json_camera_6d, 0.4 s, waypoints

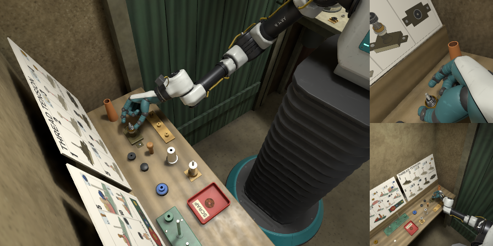R -189 -1 867, -40 92 5, -87 -39 30, 23, tips 15 21 125, 15 73 126, 6 43 74, -10 41 65, -21 39 60. Base. Camera 774, -1 -59 -80
{"arm": {"position": [-0.189, -0.001, 0.867], "rotation": [-0.298, -0.080, -0.951, -0.868, -0.393, 0.304], "gripper": 0.023, "thumb": [0.015, 0.021, 0.125], "index": [0.015, 0.073, 0.126], "middle": [0.006, 0.043, 0.074], "ring": [-0.010, 0.041, 0.065], "little": [-0.021, 0.039, 0.060]}, "base": [0.000, 0.000, 0.000]}

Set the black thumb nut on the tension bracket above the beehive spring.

{"arm": {"position": [-0.189, -0.014, 0.828], "rotation": [-0.187, 0.077, -0.979, -0.937, -0.312, 0.155], "gripper": 0.022, "thumb": [0.015, 0.020, 0.125], "index": [0.015, 0.074, 0.126], "middle": [0.006, 0.044, 0.074], "ring": [-0.010, 0.040, 0.065], "little": [-0.021, 0.039, 0.060]}, "base": [0.000, 0.000, 0.000]}
